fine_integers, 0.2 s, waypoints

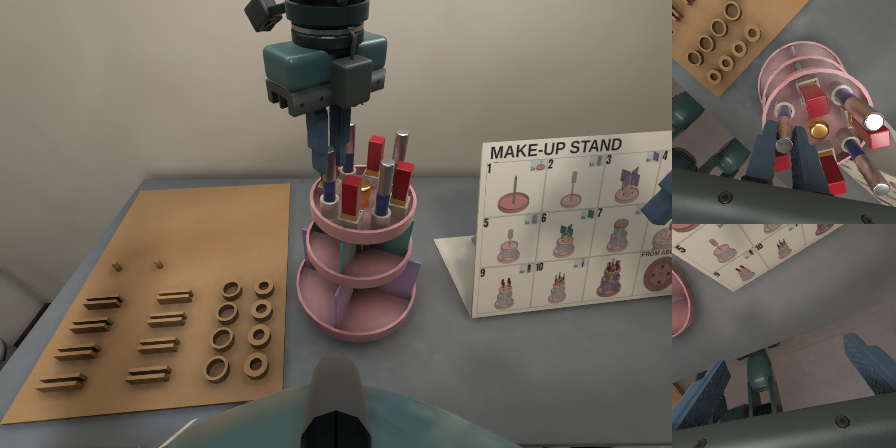R 302 -351 319, -1 -1 -100, -16 -99 1, 110. L 416 8 305, 0 1 -100, 62 -79 -1, 15. Base. Camera 111 0 498, 71 0 -70, 0 -100 0
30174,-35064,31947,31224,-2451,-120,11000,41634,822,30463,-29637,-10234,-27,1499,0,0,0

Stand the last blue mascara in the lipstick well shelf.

30195,-35088,31932,31223,-2451,-120,11000,41636,814,30447,-29639,-10235,-19,3199,8,-5,-1
